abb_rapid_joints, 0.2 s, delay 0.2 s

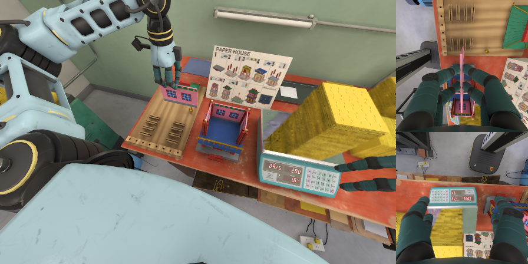R joints 155 81 -124 135 -62 105 132, 302 -281 1196, 0 0 -100, -21 98 0, 112, tips 19 -66 131, 19 66 131, -19 66 131, -19 -66 131. L joints 104 67 -86 116 -77 104 59, 408 271 1160, -1 1 -100, 99 15 -1, 0, tips 18 6 131, 19 -8 131, -19 -8 131, -19 6 130. Torso joints 786. Base. Head 25 60. Camera 113 28 1469, 45 21 -87, 43 -91 0
T_ROB_R: MoveAbsJ [154.9,81.5,-124.2,135.3,-62.2,105.0,132.4], vmax, fine, tool0;
T_ROB_R: g_MoveTo 111.7;
T_ROB_R: Set_thumb [18.6,-65.9,131.1];
T_ROB_R: Set_index [18.6,65.8,131.2];
T_ROB_R: Set_middle [-18.6,65.7,131.2];
T_ROB_R: Set_ring [-18.6,-65.7,131.2];
T_ROB_L: MoveAbsJ [103.5,67.2,-85.6,115.6,-77.4,103.6,58.7], vmax, fine, tool0;
T_ROB_L: g_MoveTo 0.0;
T_ROB_L: Set_thumb [18.5,5.7,131.0];
T_ROB_L: Set_index [18.6,-7.9,131.2];
T_ROB_L: Set_middle [-18.6,-7.6,131.0];
T_ROB_L: Set_ring [-18.6,6.2,130.1];
Set_torso [786.0];
Set_base [0.0,0.0,0.0];
Set_head [25.2,60.0];

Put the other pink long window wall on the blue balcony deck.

T_ROB_R: MoveAbsJ [155.1,81.5,-124.1,135.2,-61.9,105.1,132.3], vmax, fine, tool0;
T_ROB_R: Set_thumb [18.6,-65.8,131.2];
T_ROB_R: Set_index [18.6,65.7,131.2];
T_ROB_L: MoveAbsJ [107.5,47.7,-84.6,112.7,-70.2,102.6,76.3], vmax, fine, tool0;
T_ROB_L: Set_thumb [18.5,-15.3,118.7];
T_ROB_L: Set_index [18.6,23.5,111.3];
T_ROB_L: Set_middle [-18.6,21.6,111.7];
T_ROB_L: Set_ring [-18.6,-20.8,111.8];
Set_torso [784.5];
Set_base [-0.2,-0.1,0.0];
